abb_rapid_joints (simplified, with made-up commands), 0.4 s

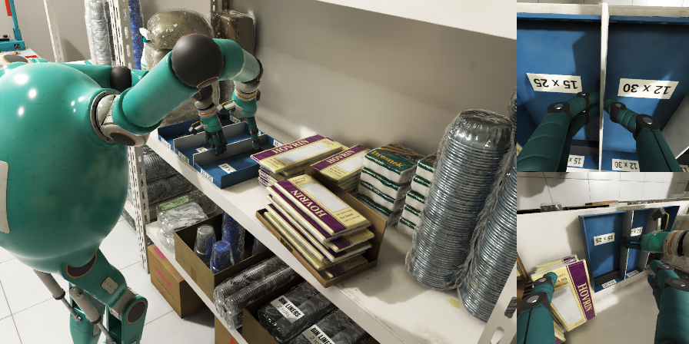R joints 52 136 -44 131 137 -42 -56, 359 -354 1069, 39 30 -87, 31 85 43, 126, tips 0 -76 145, 12 74 147, -12 74 146. L joints 95 5 -67 70 66 -84 -29, 467 -183 893, 20 -13 -97, 36 93 -5, 0, tips 0 7 145, 12 -8 146, -12 -8 146. Torso joints 463. Base. Camera -595 -968 1564, 75 43 -50, 52 -85 5
T_ROB_R: MoveAbsJ [52.1,135.7,-43.8,130.8,136.7,-42.2,-56.1], v10, fine, tool0;
T_ROB_R: g_MoveTo 126.1;
T_ROB_R: Set_thumb [0.0,-75.6,145.4];
T_ROB_R: Set_index [11.5,73.9,146.5];
T_ROB_R: Set_middle [-11.5,73.6,146.5];
T_ROB_L: MoveAbsJ [94.8,5.4,-67.5,69.9,65.7,-83.9,-28.9], v10, fine, tool0;
T_ROB_L: g_MoveTo 0.0;
T_ROB_L: Set_thumb [0.0,6.8,144.6];
T_ROB_L: Set_index [11.5,-7.8,146.0];
T_ROB_L: Set_middle [-11.5,-7.7,146.1];
Set_torso [463.2];
Set_base [0.0,0.0,0.0];

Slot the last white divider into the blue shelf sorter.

T_ROB_R: Set_thumb [0.0,-75.5,145.6];
T_ROB_R: Set_index [11.5,74.1,147.0];
T_ROB_R: Set_middle [-11.5,73.9,146.7];
T_ROB_L: MoveAbsJ [94.8,5.4,-67.4,69.9,65.7,-84.0,-28.9], v10, fine, tool0;
T_ROB_L: g_MoveTo 2.1;
T_ROB_L: Set_thumb [0.0,9.6,144.9];
T_ROB_L: Set_index [11.5,-10.7,146.3];
T_ROB_L: Set_middle [-11.5,-10.6,146.4];
